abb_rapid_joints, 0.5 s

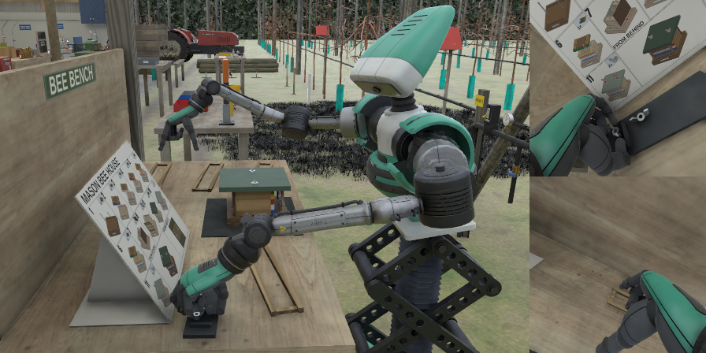R joints 88 33 -46 64 61 -77 26, 709 -222 173, 0 25 -97, 100 -1 0, 69, tips 15 -11 123, 15 102 125, 6 43 75, -10 40 66, -21 39 60. L joints 112 78 -114 87 84 -37 14, 590 467 8, 8 0 -100, -100 0 -8, 13, tips 17 -26 107, 18 -66 107, 6 -44 74, -9 -40 66, -21 -39 60. Torso joints 205. Base. Camera 500 1271 547, -4 -95 -30, -100 5 0
T_ROB_R: MoveAbsJ [87.6,33.3,-46.5,64.4,60.5,-77.5,25.8], vmax, fine, tool0;
T_ROB_R: g_MoveTo 68.6;
T_ROB_R: Set_thumb [15.0,-10.8,123.3];
T_ROB_R: Set_index [15.2,102.3,124.9];
T_ROB_R: Set_middle [6.2,43.4,74.5];
T_ROB_R: Set_ring [-9.7,39.8,66.4];
T_ROB_R: Set_little [-21.5,39.1,60.0];
T_ROB_L: MoveAbsJ [111.7,77.6,-114.0,87.1,83.6,-37.0,14.3], vmax, fine, tool0;
T_ROB_L: g_MoveTo 13.4;
T_ROB_L: Set_thumb [17.3,-26.5,106.7];
T_ROB_L: Set_index [17.5,-66.2,107.3];
T_ROB_L: Set_middle [6.3,-43.7,74.4];
T_ROB_L: Set_ring [-9.5,-40.0,65.7];
T_ROB_L: Set_little [-21.3,-39.0,59.5];
Set_torso [204.5];
Set_base [0.0,0.0,0.0];

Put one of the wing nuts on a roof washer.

T_ROB_R: g_MoveTo 68.3;
T_ROB_R: Set_thumb [14.9,-10.8,123.3];
T_ROB_R: Set_index [15.2,104.0,124.9];
T_ROB_R: Set_middle [6.4,43.1,74.7];
T_ROB_R: Set_ring [-9.8,39.8,66.3];
T_ROB_R: Set_little [-21.3,39.2,60.0];
T_ROB_L: MoveAbsJ [111.9,77.6,-113.8,87.1,83.7,-37.3,14.2], vmax, fine, tool0;
T_ROB_L: g_MoveTo 13.7;
T_ROB_L: Set_thumb [17.3,-26.7,106.7];
T_ROB_L: Set_index [17.5,-67.2,108.3];
T_ROB_L: Set_middle [6.3,-43.9,74.8];
T_ROB_L: Set_ring [-9.5,-40.0,65.8];
T_ROB_L: Set_little [-21.5,-39.4,59.5];
Set_base [0.1,0.0,0.0];
